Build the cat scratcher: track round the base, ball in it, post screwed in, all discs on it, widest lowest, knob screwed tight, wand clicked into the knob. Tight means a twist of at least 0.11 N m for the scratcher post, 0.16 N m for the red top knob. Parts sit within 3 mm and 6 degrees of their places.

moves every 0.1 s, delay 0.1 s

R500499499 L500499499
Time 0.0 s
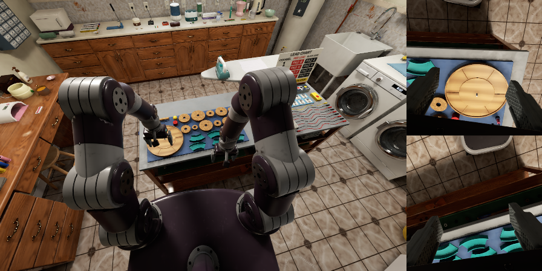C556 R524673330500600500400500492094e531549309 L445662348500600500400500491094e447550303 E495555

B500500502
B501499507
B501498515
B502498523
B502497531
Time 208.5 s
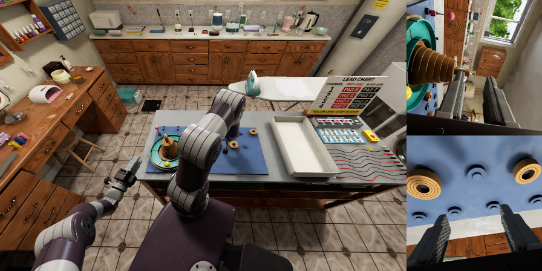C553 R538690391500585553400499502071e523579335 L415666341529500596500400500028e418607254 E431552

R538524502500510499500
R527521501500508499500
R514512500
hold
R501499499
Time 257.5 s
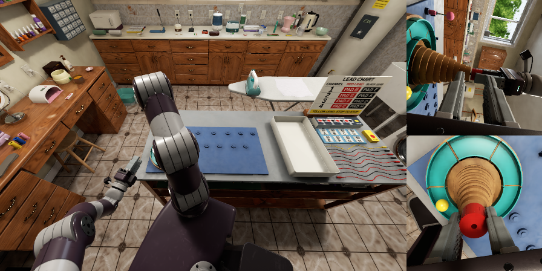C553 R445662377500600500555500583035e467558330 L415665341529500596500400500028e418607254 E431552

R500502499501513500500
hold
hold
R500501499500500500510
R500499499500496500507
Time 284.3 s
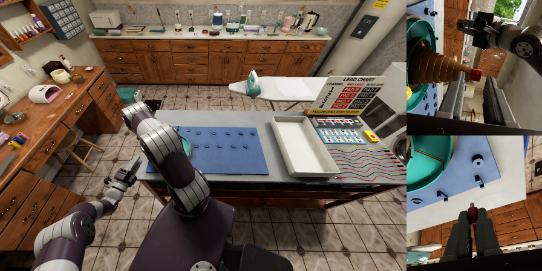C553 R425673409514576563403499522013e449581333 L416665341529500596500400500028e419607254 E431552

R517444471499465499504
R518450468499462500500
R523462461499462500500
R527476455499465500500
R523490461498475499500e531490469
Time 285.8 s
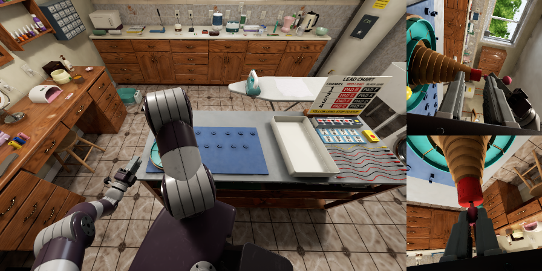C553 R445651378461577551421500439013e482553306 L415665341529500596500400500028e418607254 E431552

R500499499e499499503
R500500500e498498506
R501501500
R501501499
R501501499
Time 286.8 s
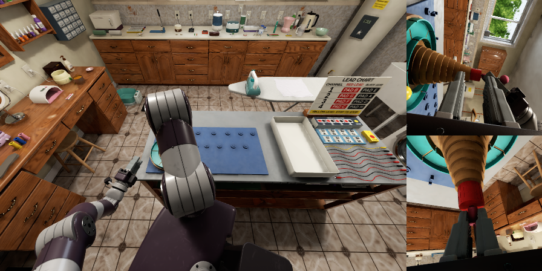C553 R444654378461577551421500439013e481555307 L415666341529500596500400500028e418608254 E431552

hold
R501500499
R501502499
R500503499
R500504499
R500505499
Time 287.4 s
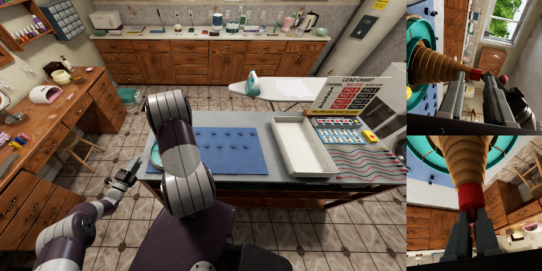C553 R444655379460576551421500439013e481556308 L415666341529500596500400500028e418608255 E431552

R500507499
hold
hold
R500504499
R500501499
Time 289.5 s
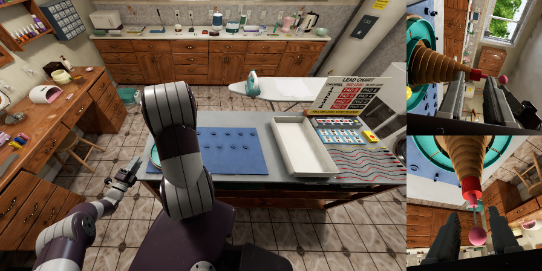C553 R452640369461576551421500439041e486543296 L415666341529500596500400500028e418608254 E431552

R511480485
hold
hold
hold
R492508499500497501514e497503512
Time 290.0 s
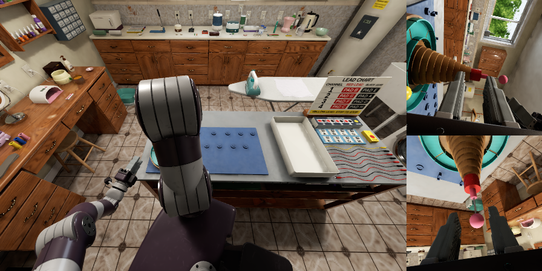C553 R454636366461577551421500439041e487539292 L415666341529500596500400500028e418608254 E431552

R483519497499495501500e493507522
R478529491494499500500e488508529
R479535483488505500500e483507530
R487537467483511499500e481506522
R496539455482514497500e482507513
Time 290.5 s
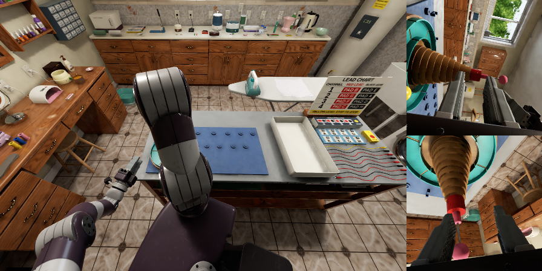C553 R445652358463584539418490443055e480542304 L415667341529500596500400500028e418608254 E431552

R500544454483516495500e477515515
R500550464484517494500
R498555481486519492500
R497555496488521491500e460539536
R499548505491521492500
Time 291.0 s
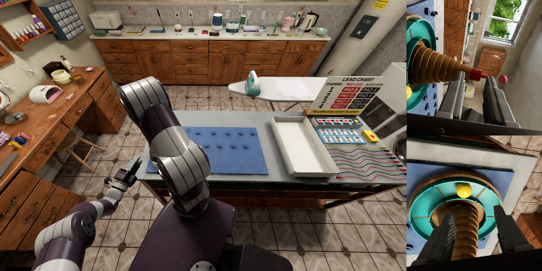C553 R443680345485596523403490478055e463557317 L415666341529500596500400500028e418608255 E431552

R501540511494520492500
R502530512496517493500
R503520510498513495500
R503509505500507498500
R502502502
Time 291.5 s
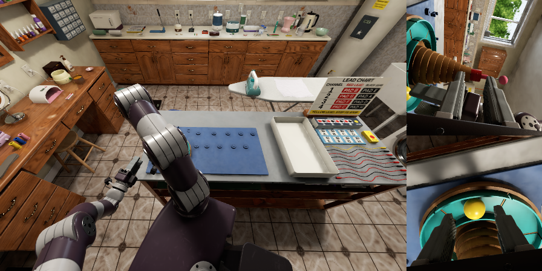C553 R444695349501599517400500505055e450569331 L416667341529500596500400500028e418608254 E431552

hold
R500499499500500500500
hold
hold
R499506500
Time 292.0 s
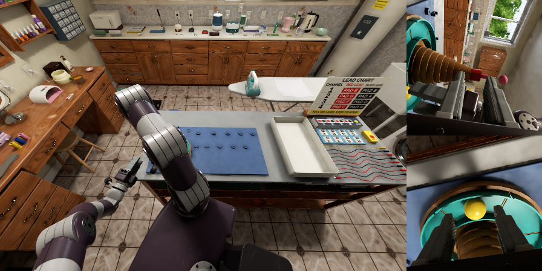C553 R444695350501599517400500505055e450569332 L415667341529500596500400500028e418608254 E431552

R499514501501500500497
R500516501
R500514501500500500497
R500511501
R501508500500500500497
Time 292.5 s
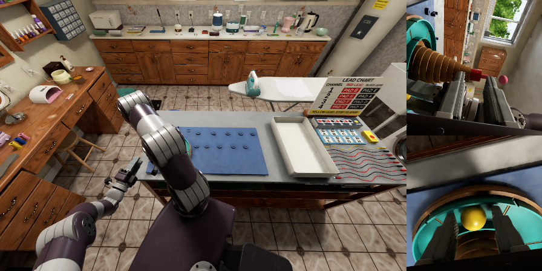C553 R444703351501598517400500505049e448577334 L416667341529500596500400500028e418608254 E431552

R501503500
R501500499500500501497
R500499499
R500499499500500500497
hold
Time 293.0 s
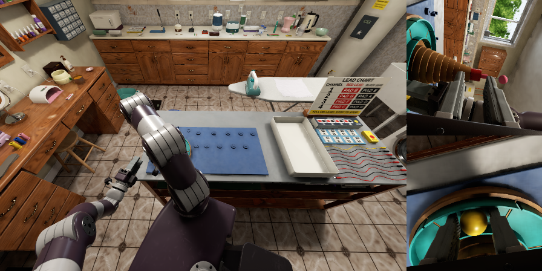C553 R444705351501599517400500505040e448578335 L415667341529500596500400500028e418608254 E431552

R501499499501500500497
hold
R500499498500500500497
hold
R501499499500500500497
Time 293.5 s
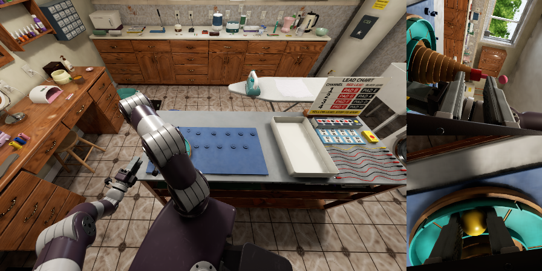C553 R444705351501598518400500505035e448578335 L415667341529500596500400500028e418608254 E431552

hold
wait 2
R501498499
R502497499
R503497500
R503498500
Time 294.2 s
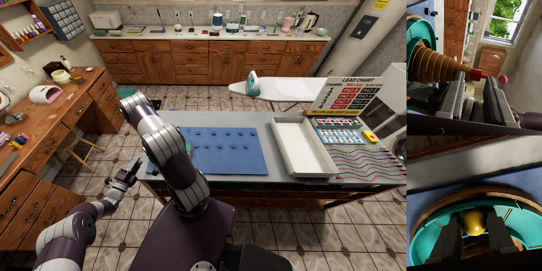C553 R444704351501598518400500505035e449578335 L416667341529500596500400500028e418608254 E431552

R502500500
R501502499
hold
hold
R500499499500500500515
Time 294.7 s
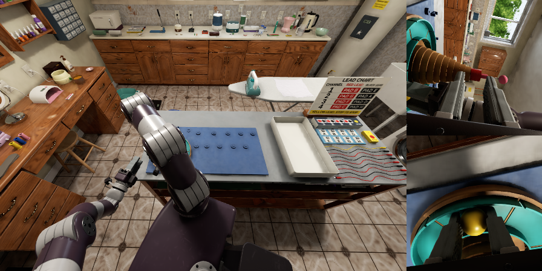C553 R445705352501598517400500505035e449578335 L415667341529500596500400500028e418608254 E431552

hold
hold
R501499499
hold
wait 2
R501495498
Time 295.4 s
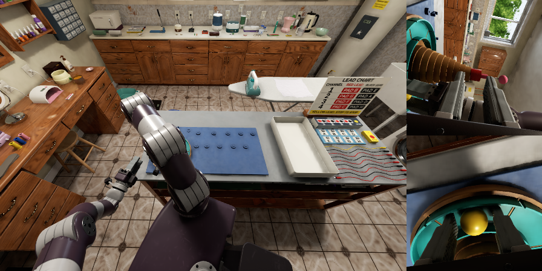C553 R445705352501598517400500505050e449578335 L415667341529500596500400500028e418608254 E431552

R501490497
R500483496
R500477493
R501469489
R501463484
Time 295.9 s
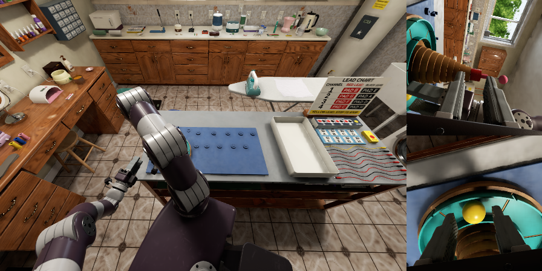C553 R445694349501598518400500505050e450568331 L416667341529500596500400500028e418608254 E431552

R500461477
R500463473
R501477481
R501493492
R501500498
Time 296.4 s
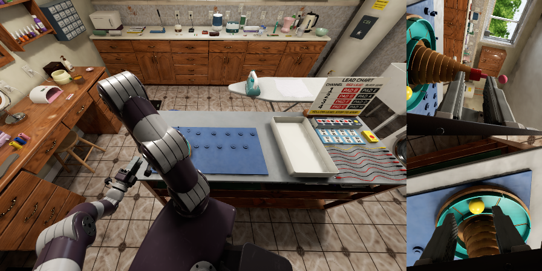C553 R444680341500598518400500505050e452554322 L415666341529500596500400500028e418608255 E431552

hold
hold
hold
hold
hold
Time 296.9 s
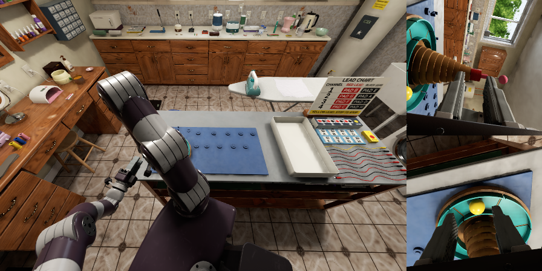C553 R444680340501598517400500505050e452554322 L415666341529500596500400500028e418608255 E431552

hold
R501499498
hold
hold
hold
hold
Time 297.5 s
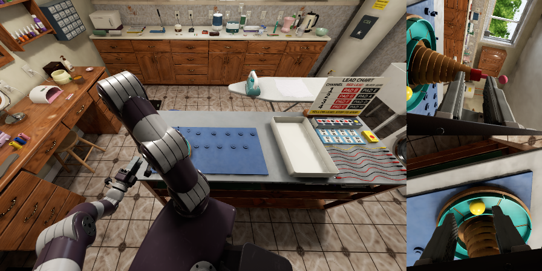C553 R444680340501598517400500505050e452554322 L415667341529500596500400500028e418608254 E431552

R500500499
hold
hold
hold
hold
hold
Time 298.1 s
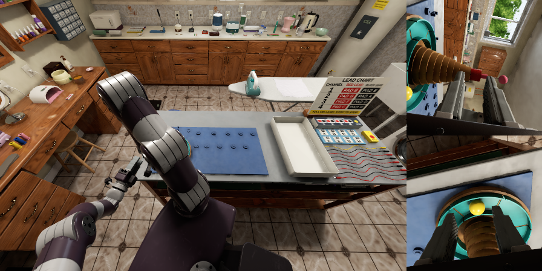C553 R444680340501598517400500505050e452554322 L415667341529500596500400500028e418608254 E431552

hold
hold
hold
hold
hold
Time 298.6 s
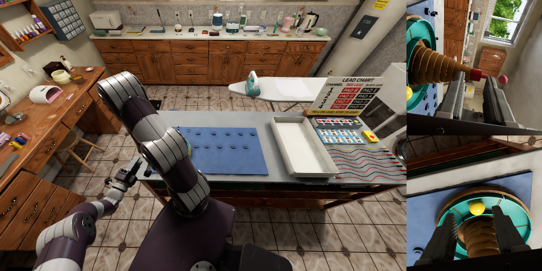C553 R444680340501598517400500505050e452554322 L415667341529500596500400500028e418608254 E431552

done
